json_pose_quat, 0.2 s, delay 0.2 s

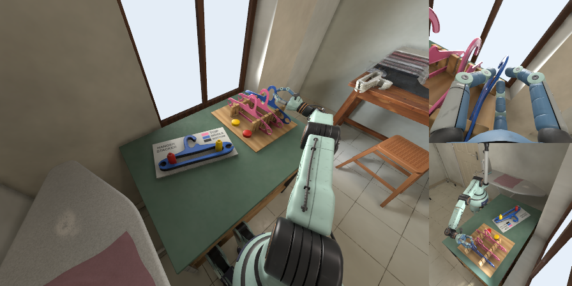R 472 -627 166, 99 9 8, 9 -100 1, 20, tips 0 -18 147, 16 9 146, -15 9 147. Base. Camera 40 163 668, 52 -40 -75, -61 -80 0
{"arm": {"position": [0.472, -0.627, 0.166], "rotation": [0.030, -0.678, -0.032, -0.734], "gripper": 0.020, "thumb": [0.000, -0.018, 0.147], "index": [0.016, 0.009, 0.146], "middle": [-0.015, 0.009, 0.147]}, "base": [0.000, 0.000, 0.000]}

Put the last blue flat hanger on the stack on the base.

{"arm": {"position": [0.476, -0.627, 0.166], "rotation": [0.030, -0.678, -0.031, -0.734], "gripper": 0.018, "thumb": [0.000, -0.015, 0.147], "index": [0.014, 0.008, 0.146], "middle": [-0.013, 0.008, 0.146]}}
